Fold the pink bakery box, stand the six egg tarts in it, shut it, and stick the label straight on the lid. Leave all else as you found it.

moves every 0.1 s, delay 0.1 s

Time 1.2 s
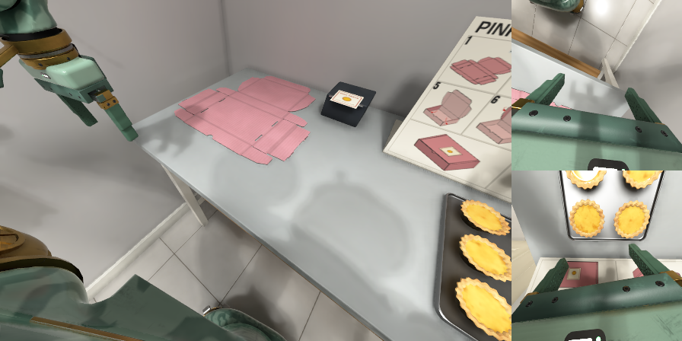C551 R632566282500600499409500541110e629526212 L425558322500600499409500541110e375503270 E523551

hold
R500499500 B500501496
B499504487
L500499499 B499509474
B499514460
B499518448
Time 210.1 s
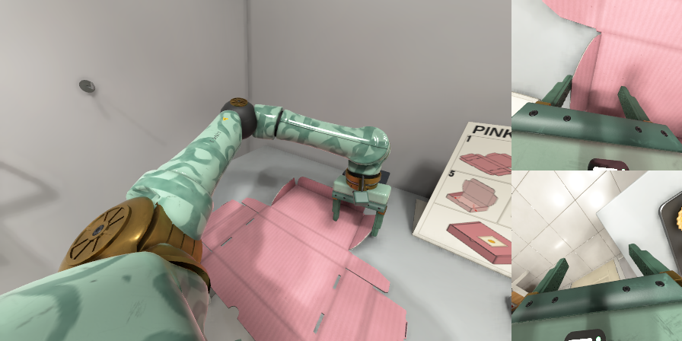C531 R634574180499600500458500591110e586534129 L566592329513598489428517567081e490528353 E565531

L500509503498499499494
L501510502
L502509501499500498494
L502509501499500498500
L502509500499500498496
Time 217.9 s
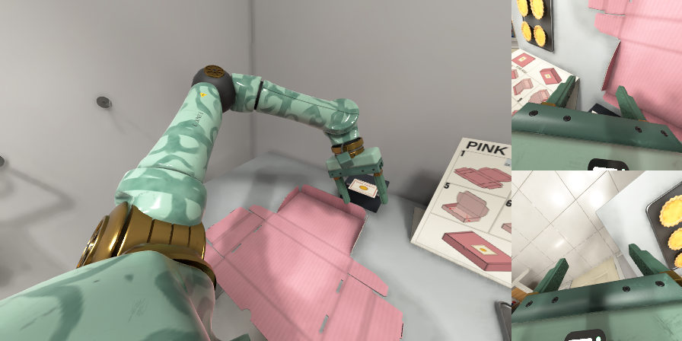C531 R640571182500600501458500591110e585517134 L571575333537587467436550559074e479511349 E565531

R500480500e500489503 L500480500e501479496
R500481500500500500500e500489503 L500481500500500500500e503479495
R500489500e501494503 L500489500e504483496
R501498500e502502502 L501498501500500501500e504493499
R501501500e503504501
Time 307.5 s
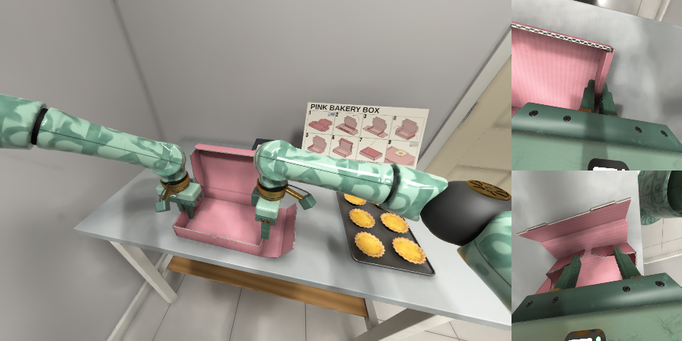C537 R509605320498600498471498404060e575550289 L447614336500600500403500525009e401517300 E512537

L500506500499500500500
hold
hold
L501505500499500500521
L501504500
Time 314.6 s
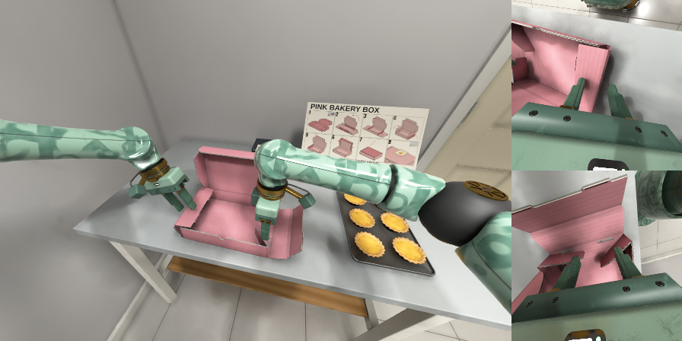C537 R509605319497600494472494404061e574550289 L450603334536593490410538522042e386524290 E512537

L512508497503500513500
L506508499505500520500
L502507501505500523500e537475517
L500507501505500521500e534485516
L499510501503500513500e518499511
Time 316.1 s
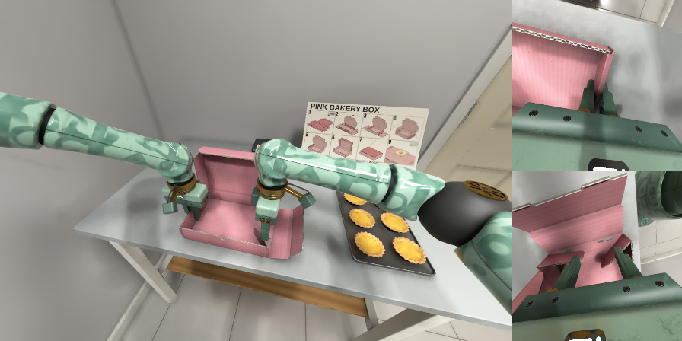C537 R509605319497600494473493404062e574550289 L453613333500600499403501524010e403517301 E512537

L498500501500500500495
hold
hold
hold
hold
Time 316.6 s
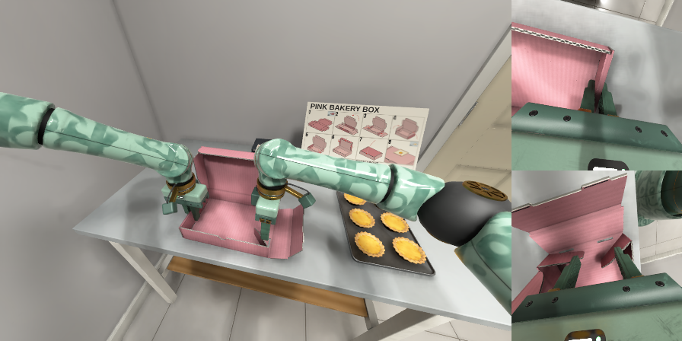C537 R509605319497600494473493404062e574550289 L452613333500600499403500523009e402517301 E512537

hold
hold
hold
hold
L499499501499501500506
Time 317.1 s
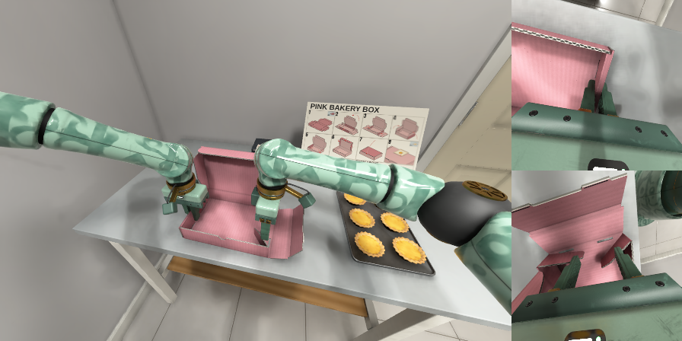C537 R509605319497600493473493404062e574550289 L452613333500600500403500523008e403517301 E512537

L500500501
L501501500
L500503500
L500505500
L500507500
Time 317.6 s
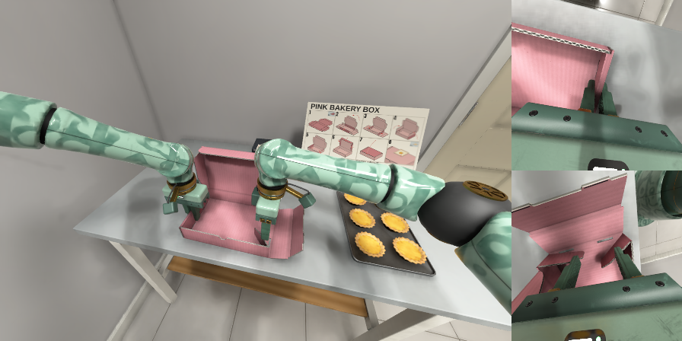C537 R509605319497600493473493404062e574551289 L453613333500600499403500524009e403517301 E512537

L500509500
L500510500
L500510500
hold
hold
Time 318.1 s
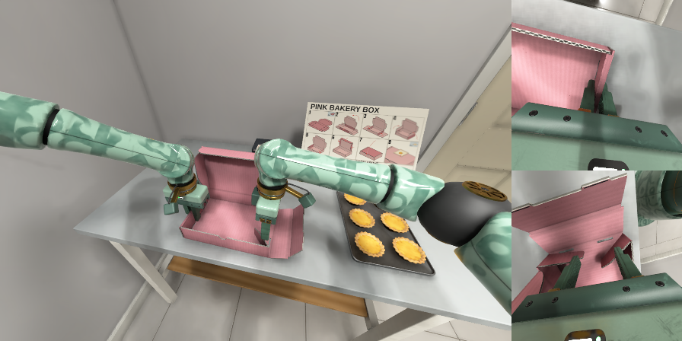C537 R509605320497600494473493404061e574551289 L453614334499600499403500524009e404517302 E512537

hold
L500505500500500499517
L501503500
hold
L500499501
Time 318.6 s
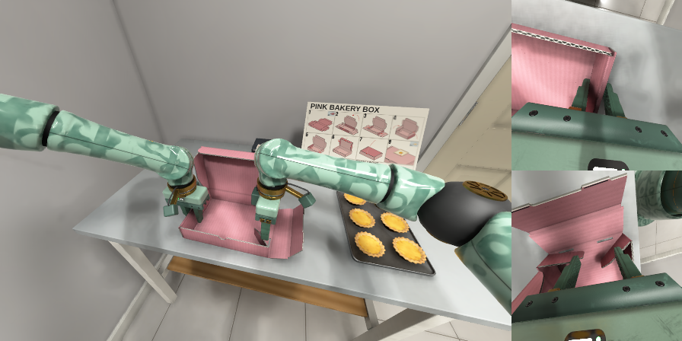C537 R509605319497600493473493404061e574550288 L453614333500600499403500524026e403518301 E512537

hold
hold
hold
L496495502503507514519e513496506
L494490503508514526539e526495512
L495487506511522529500e524498512
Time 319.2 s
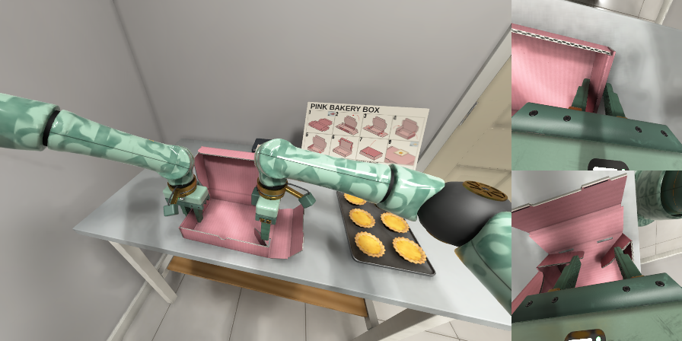C537 R509605319497600493473493404061e574551289 L452614333494600501404494527026e405517302 E512537

L497488508512527524520e514505509
L498490509511532517500e505506504
L502492509509536511504e495504499
L504493508506538507500e486506495
L506495505505538504500e476507491
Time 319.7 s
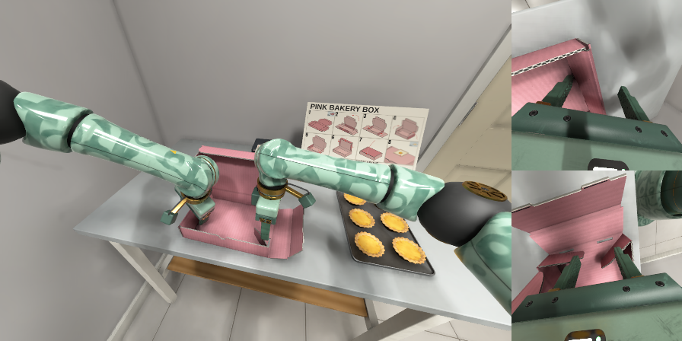C537 R509605319497600493473493404061e574551289 L451608337468589532436454562082e411519305 E512537

L507497503503539502500e470512488
L508499502501539501500e466513485
L508501500500538501500
L506502499499536500497e472506481
L502503500496525500500e483499486
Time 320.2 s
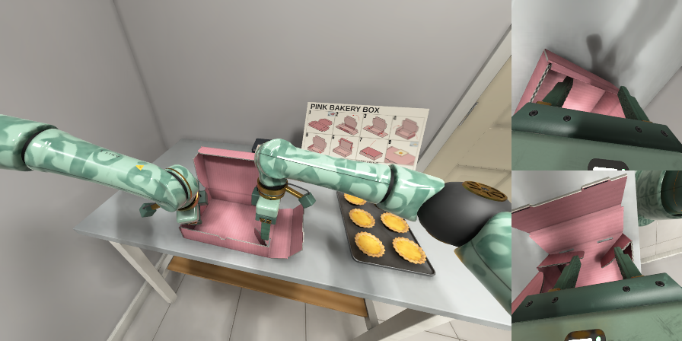C537 R509605320497600493473493404061e574551289 L455606338494586551490449585081e397524299 E512537

L499504500494513500500
L497505501494508501500
L496506501496507501500
L496506501497504501500
hold
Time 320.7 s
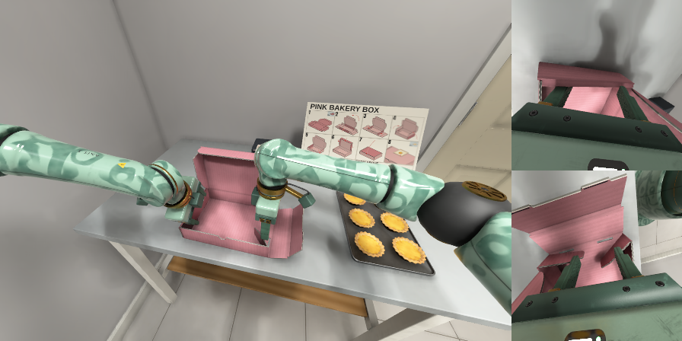C537 R509605320497600494472493404061e574551289 L456607338508589545513454588079e391524295 E512537

hold
hold
hold
hold
L496507501496501502500
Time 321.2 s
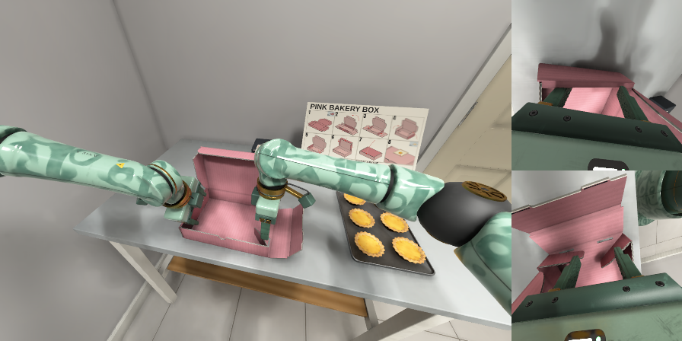C537 R509605320497600494472493404061e574551289 L456607338509589545514454588079e391524295 E512537

L496508501495501502500
L496509501
L496510501495500502497
L496511501494500502500
L496512501494501502497
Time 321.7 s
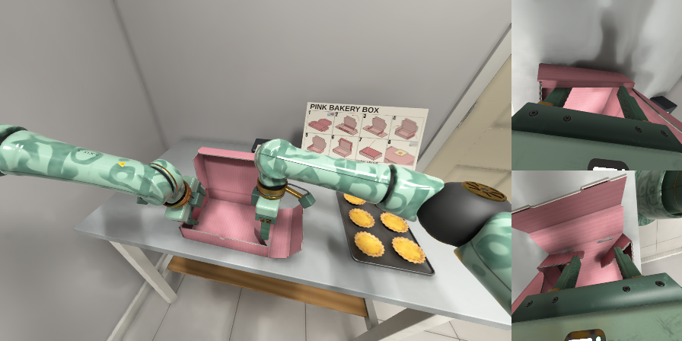C537 R509605320497600494472493404061e574551289 L456607338508589544515455588079e391524295 E512537

L496512501494501501500
hold
hold
hold
hold
L498508500496499501500
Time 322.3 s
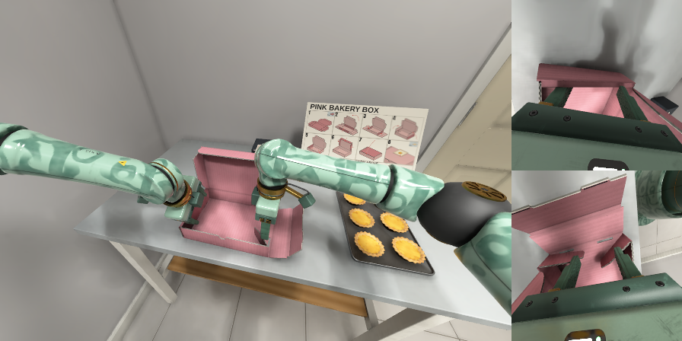C537 R509605320497600494472493404061e574551289 L456607338508590543515456588078e391523296 E512537

L500504500499498501503
L503500499501496500500
L506497498503494499500
L505496499
hold
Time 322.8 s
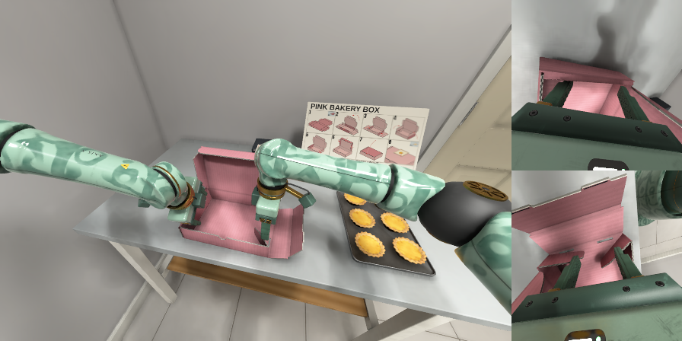C537 R509605319497600494472493404061e574551289 L458606337506588548509452587081e393522296 E512537

hold
hold
hold
hold
R502510501 L499503501503500500503
R502511501 L498505501506500500500
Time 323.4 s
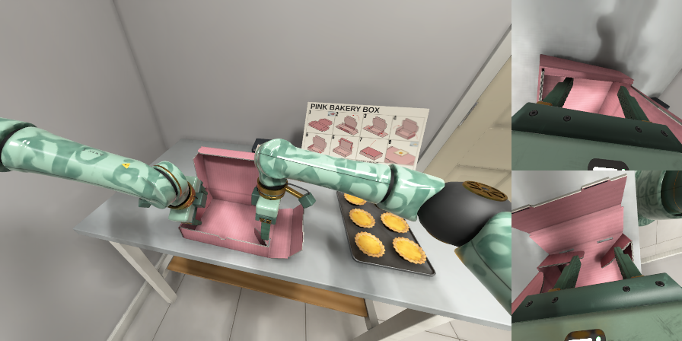C537 R509605320497600494472493404061e574551289 L458606338506588548509452587081e394522297 E512537

L496505501505501500500
L494503502502503500500
L493501502500505500500
L494501502500506500500
L496501502500504501500
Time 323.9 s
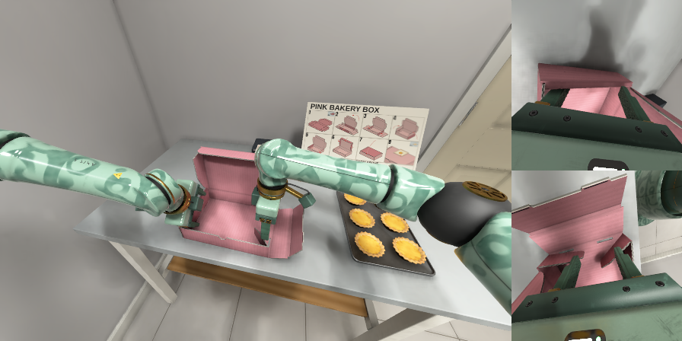C537 R509605320497600493472493404061e574551289 L456607338509585552512447584084e391524295 E512537

hold
hold
hold
hold
hold
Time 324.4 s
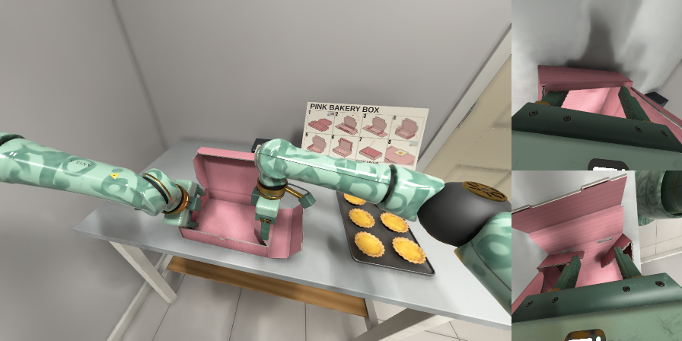C537 R509605320497600493472493404061e574551289 L456607338510585552513447584084e389525294 E512537

hold
hold
R502509501 L497500502500499502500
R502508501 L498500502500497502500
R502506501
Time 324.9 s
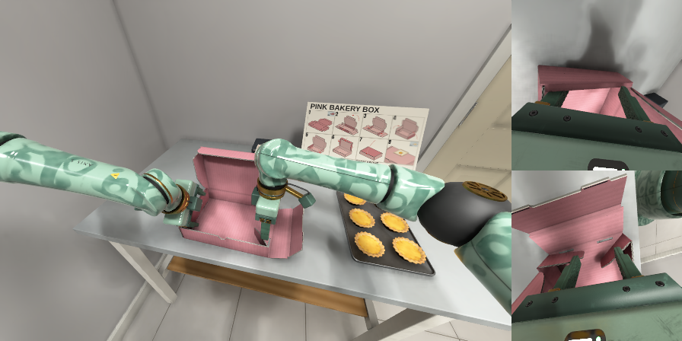C537 R509605319497600493472493404061e574551288 L456607338509585552512448584084e390525294 E512537

R502505501 L499500501
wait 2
R502503501
R502502501 L499500501500500501497
L499501501498502501500
L500502500496503501500
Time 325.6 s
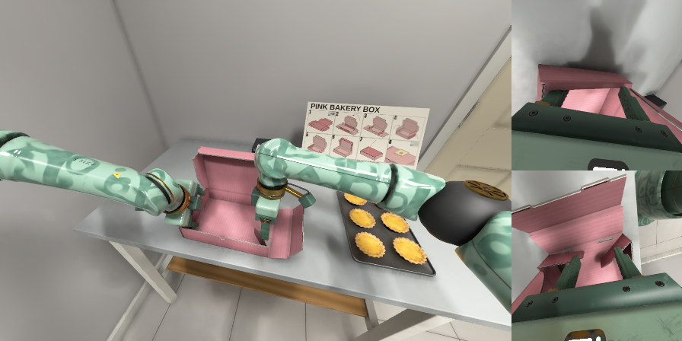C537 R509605319497600494472493404062e574550288 L456607338508585552511448585081e391524295 E512537

L500502500496504502500
L500504500496504502500
L499505500496503501500
R501502500 L499507499496502501497
L499508500
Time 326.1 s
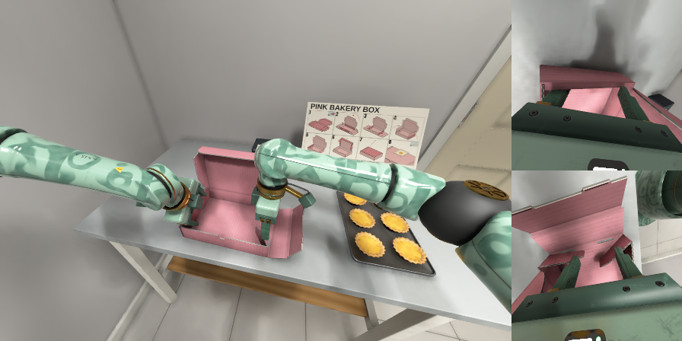C537 R509605320498600494472494404062e574550288 L456607338510588547515452586081e391523295 E512537

L499509500496501502500
L499510500
L499511499495501501500e501505503
hold
L498510499
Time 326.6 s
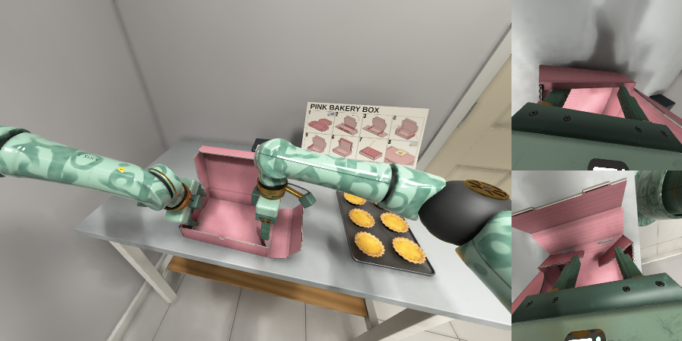C537 R509605320498600494472494404062e574550289 L456608338509588547516452586080e391524295 E512537

hold
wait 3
L499507499496500501500
L500503499496498501500
L503499498498495500500
L505495498501493499500
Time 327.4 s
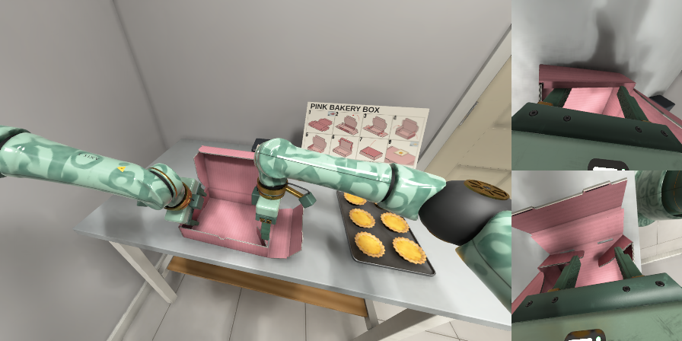C537 R509605319498600494472494404062e574550288 L456608338508588547514453587079e391524295 E512537

L505495498501495500503
L503498499500498500500
L501500500
hold
hold
hold
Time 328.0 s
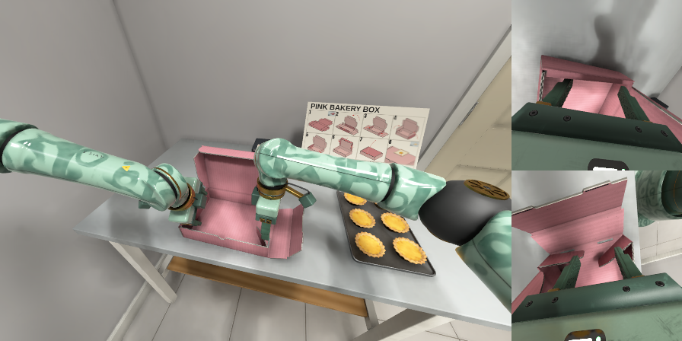C537 R509605319498600494472494404062e574550288 L458606338505587549509451587082e394522297 E512537

hold
hold
L500500499
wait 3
L498502501498500500497
R501500501 L496503503496499500500
R501486501 L496504502496499501500
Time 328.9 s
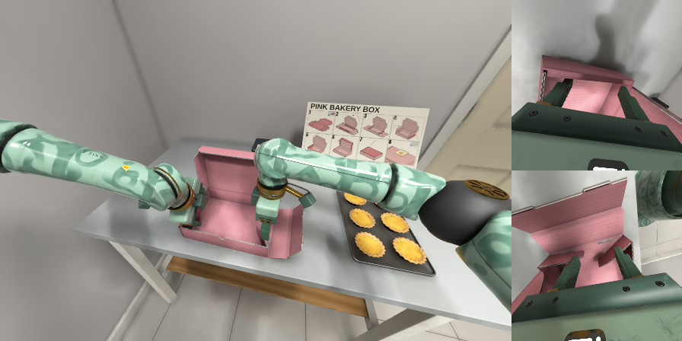C537 R509605319498600494472494404062e574550288 L458607337505588548509452587081e394522296 E512537

R502470500501502500495 L499505501497500501500
R506464498501511500500 L500505499497500500500
R510469497500521499493 L500506499496500500500
R515475497500529499500
R519481496501534499492 L499507500498500500497
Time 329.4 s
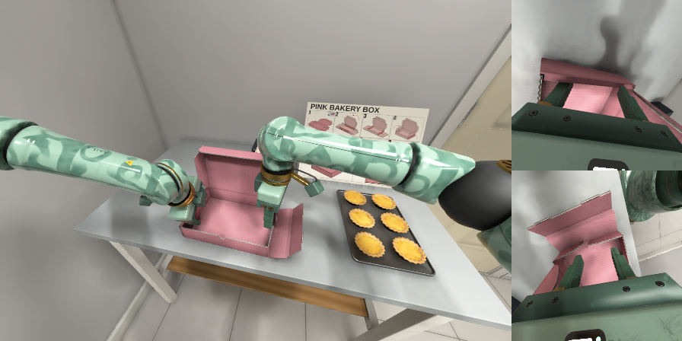C537 R512593319498600495458495409050e577540288 L457607338505590544508456590079e395521297 E512537

R523486495501537499500 L499507500498500500500
R526491495500537499493 L499507499
R530496495500537499500
R532500494500538499492
R530504494501538499500e525491486
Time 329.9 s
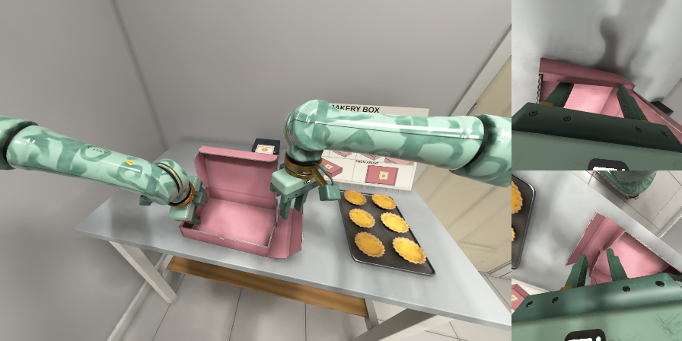C537 R524586316498600498412497452035e589528283 L457607339505590544509456589077e395521297 E512537

R526508495501537499493
R523514495500537499500
R521516496500534499500
R513511498500522499500
hold
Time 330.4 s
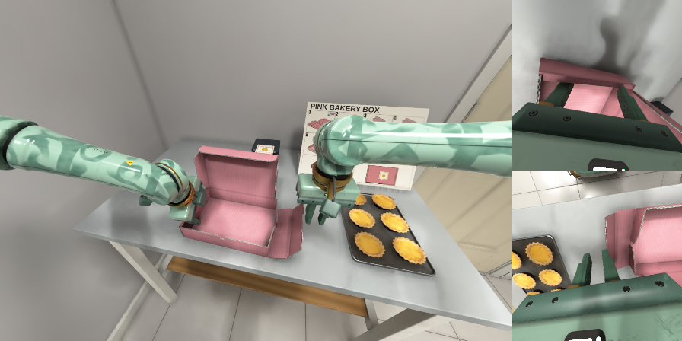C537 R537591313499600501401499517020e599524276 L457607339505590544509456589077e394521297 E512537

R500500500500501500500
hold
hold
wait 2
R499500501
R499500502
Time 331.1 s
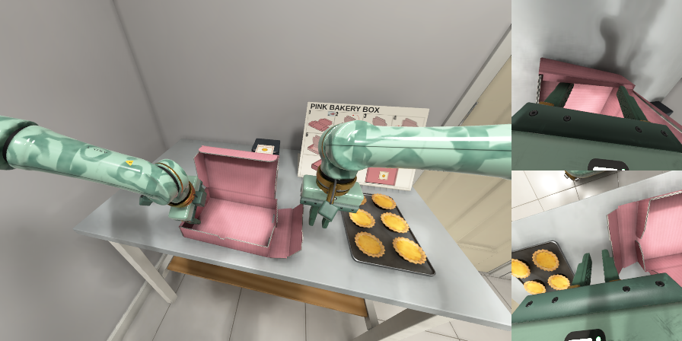C537 R539592313500600501403500524020e600524276 L457607339505590544509456589077e394521297 E512537

hold
hold
hold
R500514500500500501500 L499508498
R500528500501500503500 L499509498
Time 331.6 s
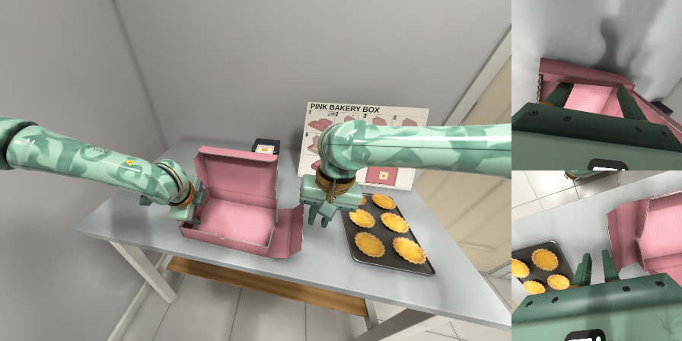C537 R538592313500600501403499524020e600524276 L457607339505590544509456589077e395521297 E512537

R500536500501501504500
R499534501501501504500
R494528501501500504500
R489520503501500505500
R482512505501500505500
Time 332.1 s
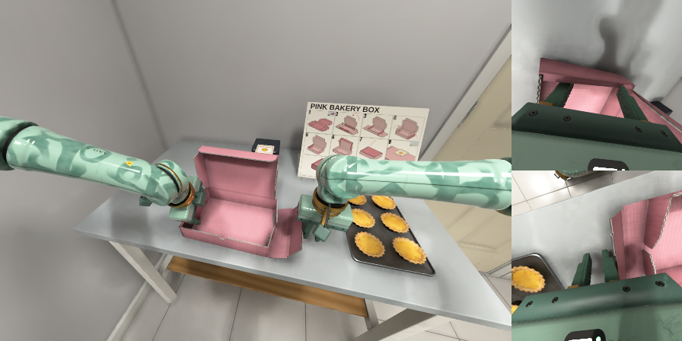C537 R537609313493600502403492524020e602535277 L457607339505589545509455589078e394522297 E512537

R478506506502500506512
R480499505503500511500
R485494503504500517513
R486491504505500519500
R485489504505500517503
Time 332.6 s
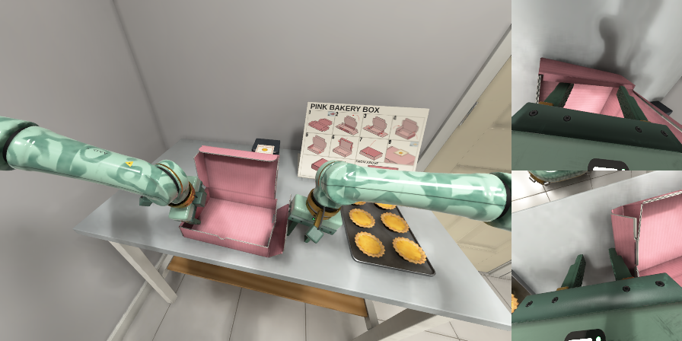C537 R528609316473596507407472524043e603542276 L457607339505589545509455589078e394522297 E512537

R490486503502500507500
R498484501499500496506
R501486500497500488500
R500491501497500487516
R490497503499500498500
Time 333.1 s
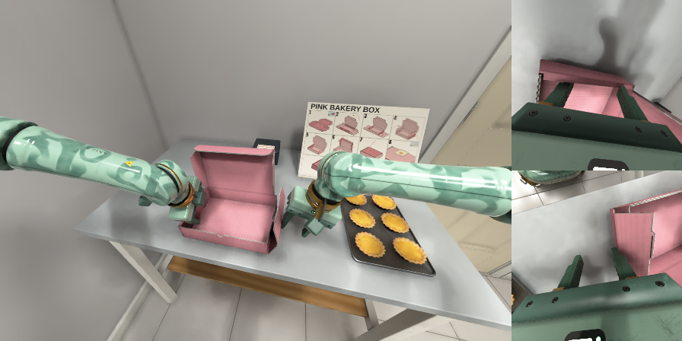C537 R525603316473596508407472524065e604540276 L456607339504589545508455589078e395522297 E512537

R479502506502500510500
R474504507503500512503
R475503507502500508500
R483503504
hold
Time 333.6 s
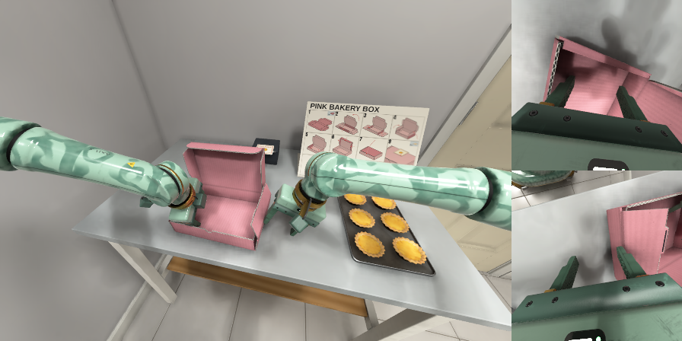C538 R515604319464593509410463523069e599543278 L457609338504591542508458590076e395522297 E512537

R498499499
hold
hold
R500499499 L500502500
R501498499 L500504500
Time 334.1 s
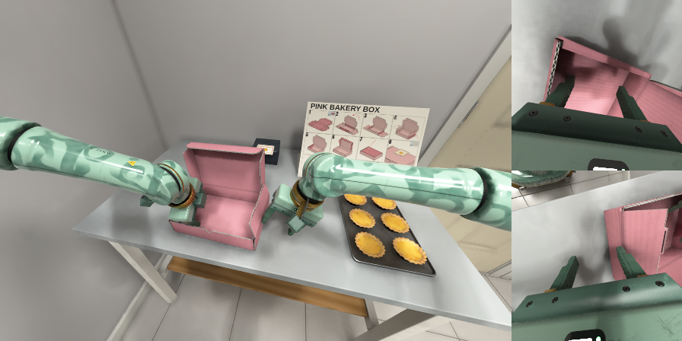C537 R515604319464593510410462523070e598543279 L457609338504591541509458590076e395522297 E512537

R502498499 L500505500
R501498499 L500506500
R501498500 L500507500500499500503
L500508500500499500503
hold
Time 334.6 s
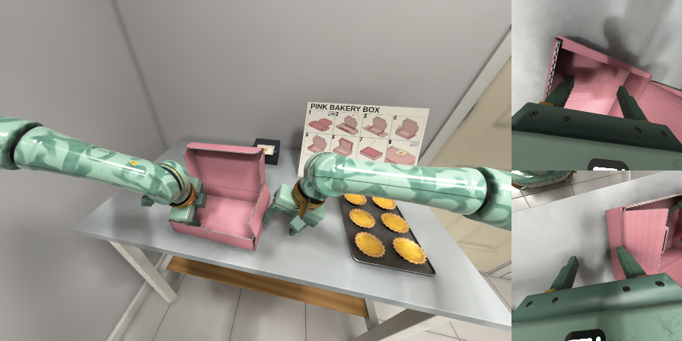C537 R515603319464593510410463523070e599543279 L457610338504591541509459591077e395522298 E512537

hold
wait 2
R501504502501502501500 L500508499
R503510503500503500492 L500509499
R503512503499503497500 L500510499
R504510500498501493477
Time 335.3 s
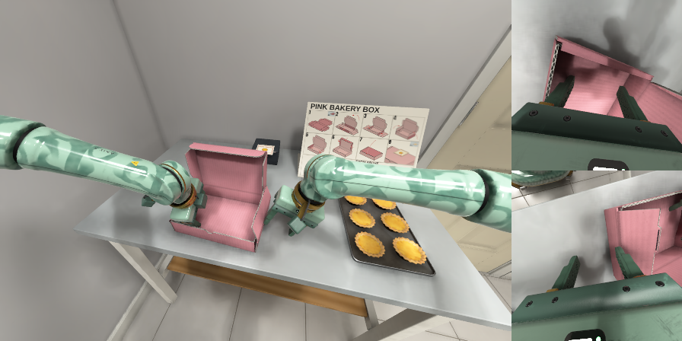C537 R516605319464593510410463525061e599544279 L457611338504591540509459591077e396522298 E512537

R514506496496501486500 L500507500501500499500
R524498494495500481492 L500507500
R524485494496500484500
R517476495497500490500
R509482497
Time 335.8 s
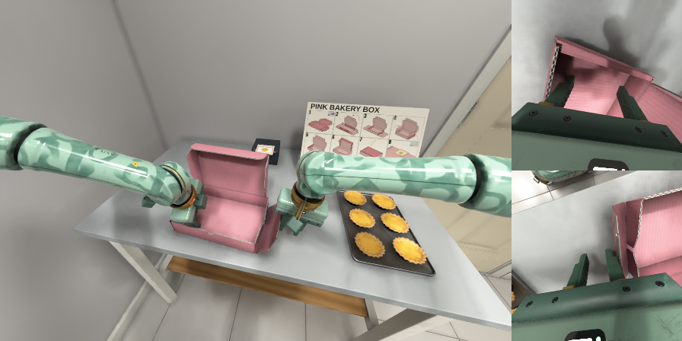C537 R524605317486599505405485527030e594536281 L457611338504591540509459591077e396522298 E512537

R503493499
hold
hold
R490499501501500504508 L500508500
R480497502502500508526 L500509500
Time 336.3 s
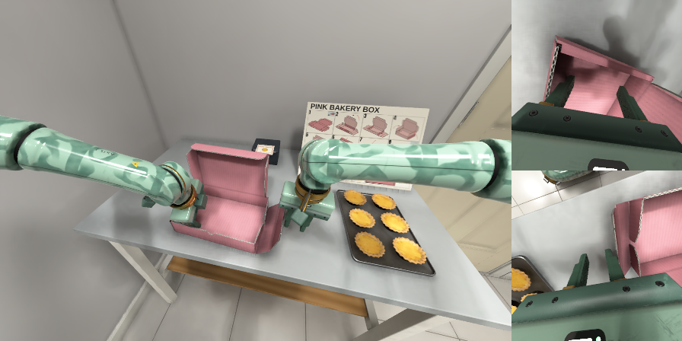C537 R526600317489599504405488527030e594532281 L457611338504591540509459591077e396522298 E512537

R474496504503499512500
R473496507504499514514
R475501507504500514500
R477505507503500512500
R478511507502500508500
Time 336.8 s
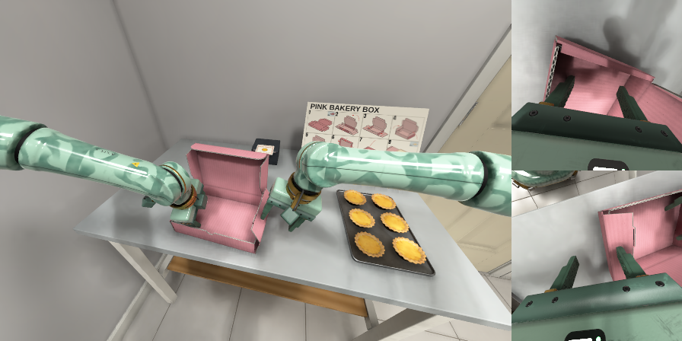C537 R513599319468594510409467526069e595538281 L457611338504591540509460591077e396522298 E512537

R480515506
R488512504
hold
hold
hold
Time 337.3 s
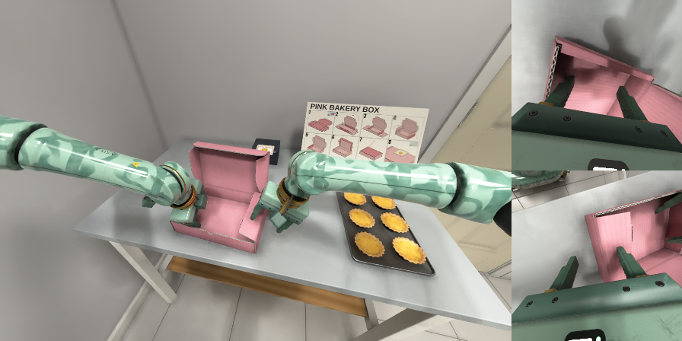C537 R507603321463592511411462525070e592543283 L457611338504591540509459591077e396522298 E512537

R491503503500500500486
R483504504500500499474
R484506504499500497500
R489506503498500494500
R494508503496500487500
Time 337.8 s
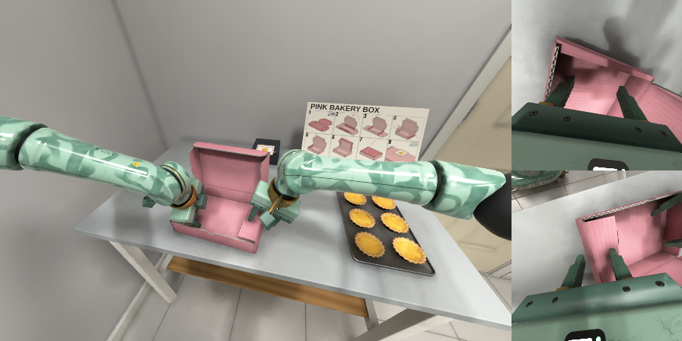C537 R502604322465593510410464525044e587543285 L457611338504591540509460591077e396522298 E512537

R497508502494500479500
R499508501494500476500
R500507500494500478496
R502510500496500486500
R502512500499500495496
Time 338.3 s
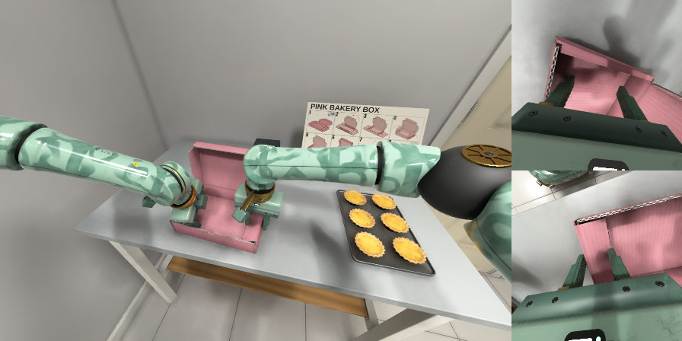C537 R501607323498600501404498527040e567537290 L457611338504591540509459591077e396522298 E512537

R503514500
R503513500500500500488
R503509500
R502505500500500500490
R504503500500500500490
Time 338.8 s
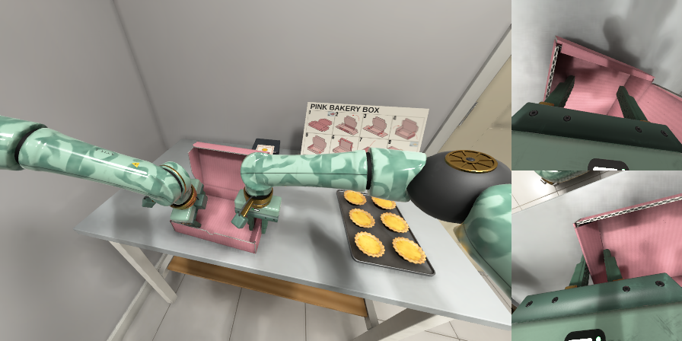C537 R502612322500600501404500527022e565539290 L457611338504591540509459591077e396522298 E512537

R503503500500500500490
R504502500500500500490
R504502500500500500491
R504502500500499500492
R503502500500499500493
